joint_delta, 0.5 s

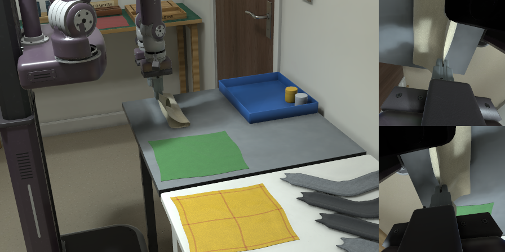R joints -29 30 34 114 0 1 -62, 307 -53 99, 1 0 -100, 100 1 1, 2. L joints -25 44 12 130 3 -6 -68, 308 77 98, 1 0 -100, -100 0 -1, 2. Torso joints 793. Base. Camera 21 -1671 766, 21 88 -43, 97 -25 -5

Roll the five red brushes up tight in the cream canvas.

R497490498508503505500499 L498491499507499504502498
